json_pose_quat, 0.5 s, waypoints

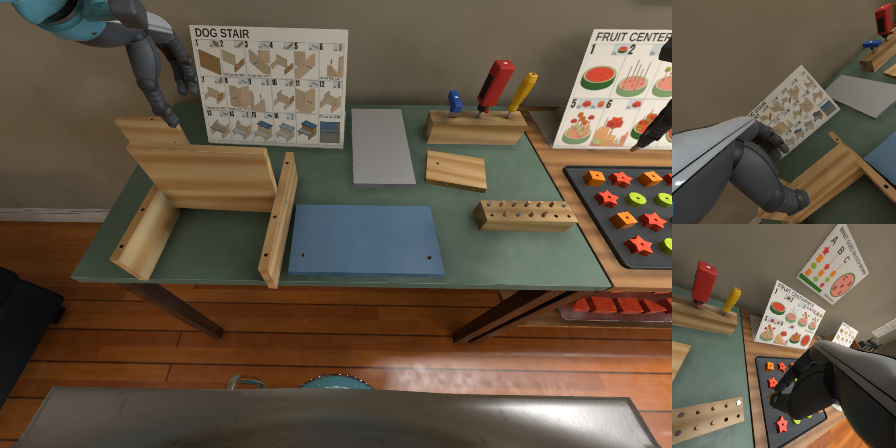R 513 -512 1074, 0 0 -100, 71 -71 0, 0, tips 15 37 124, 17 55 125, 6 44 63. L 494 230 1143, 1 -1 -100, -100 1 -1, 58, tips 15 -10 124, 21 -83 125, 4 -83 125. Base. Camera 133 1 1368, 56 1 -83, 2 -100 0
{"right": {"position": [0.513, -0.512, 1.074], "rotation": [0.001, -0.924, -0.382, -0.001], "gripper": 0.000, "thumb": [0.015, 0.037, 0.124], "index": [0.017, 0.055, 0.125], "middle": [0.006, 0.044, 0.063]}, "left": {"position": [0.494, 0.230, 1.143], "rotation": [0.001, -0.702, 0.712, -0.010], "gripper": 0.058, "thumb": [0.015, -0.010, 0.124], "index": [0.021, -0.083, 0.125], "middle": [0.004, -0.083, 0.125]}, "base": [0.000, 0.000, 0.000]}

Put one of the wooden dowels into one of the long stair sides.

{"right": {"position": [0.513, -0.512, 1.110], "rotation": [-0.002, -0.923, -0.384, -0.001], "thumb": [0.016, 0.049, 0.120], "index": [0.018, 0.043, 0.120]}, "left": {"position": [0.494, 0.231, 1.143], "rotation": [0.004, -0.699, 0.715, -0.013], "index": [0.022, -0.083, 0.125]}, "base": [0.001, 0.000, 0.000]}
